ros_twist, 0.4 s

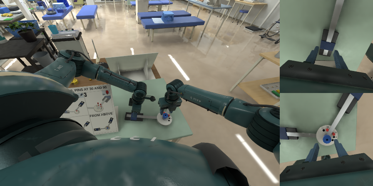R 462 79 98, 0 0 -100, 69 -73 0, 51. L 380 251 68, -7 14 -99, -89 -45 0, 50. Base. Head 31 49. Camera 96 41 647, 56 34 -75, 52 -85 0

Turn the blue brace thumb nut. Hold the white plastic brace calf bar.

right_twist: {linear: {x: 0.003, y: -0.005, z: -0.048}, angular: {x: 0.00, y: 0.00, z: -0.08}}
right_gripper: {position: 0.043}
left_twist: {linear: {x: -0.001, y: -0.001, z: -0.014}, angular: {x: 0.00, y: 0.00, z: 0.00}}
left_gripper: {position: 0.079}
cmd_vel: {linear: {x: 0.000, y: 0.000}, angular: {z: 0.000}}
head: {pan: 0.00, tilt: 0.00}
